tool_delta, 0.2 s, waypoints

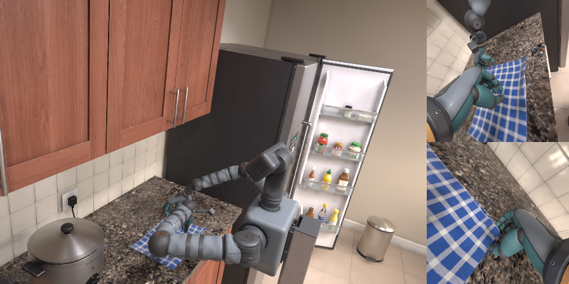R -74 960 1404, 2 100 0, -99 3 14, 47, tips 15 16 124, 21 78 125, 4 78 125, -13 79 122, -28 80 109. L -2 875 1190, -1 100 7, 10 7 -99, 9, tips 15 -35 125, 21 -59 125, 4 -59 126, -13 -59 122, -28 -61 109. Camera 1886, 5 35 94, 99 -14 0

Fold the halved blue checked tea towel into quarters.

R500499503500500500501t500500500i500500500m500500501r500500500l500500500 L470532489501499495499t500500500i500500500m500500500l500500500
